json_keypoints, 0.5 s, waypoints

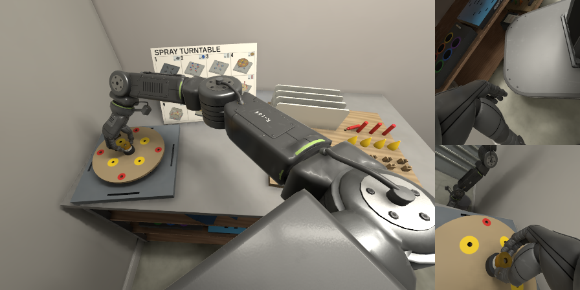R 584 32 920, 0 0 -100, -28 96 0, 23, tips 13 20 104, 20 56 105, 6 56 105, -9 34 53, -17 33 48. L 110 258 432, -30 35 -89, -57 68 46, 81, tips 13 10 103, 18 -89 104, 3 -90 105, -11 -90 102, -24 -88 86. Base. Head -32 52. Camera 117 -39 1375, 52 -33 -79, -53 -85 0
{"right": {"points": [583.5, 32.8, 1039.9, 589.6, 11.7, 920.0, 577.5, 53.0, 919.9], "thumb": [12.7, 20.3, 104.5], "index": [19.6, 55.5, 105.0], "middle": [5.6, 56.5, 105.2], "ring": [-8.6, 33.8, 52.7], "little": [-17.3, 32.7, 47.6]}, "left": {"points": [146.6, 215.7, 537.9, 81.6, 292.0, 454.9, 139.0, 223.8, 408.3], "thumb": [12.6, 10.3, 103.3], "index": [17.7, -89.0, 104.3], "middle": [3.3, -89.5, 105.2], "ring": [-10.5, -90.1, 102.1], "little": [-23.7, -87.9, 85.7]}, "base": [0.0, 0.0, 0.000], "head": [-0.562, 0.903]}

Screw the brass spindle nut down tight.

{"right": {"points": [583.5, 32.1, 1039.4, 577.7, 19.3, 919.5, 590.0, 43.3, 919.4], "thumb": [13.7, 34.2, 101.1], "index": [19.3, 48.3, 103.1], "middle": [4.8, 47.7, 102.0], "ring": [-8.6, 33.7, 49.5], "little": [-17.7, 33.8, 43.7]}, "left": {"points": [146.5, 214.9, 538.2, 81.6, 291.4, 455.3, 139.1, 223.3, 408.5]}, "base": [-0.2, -0.3, 0.000]}
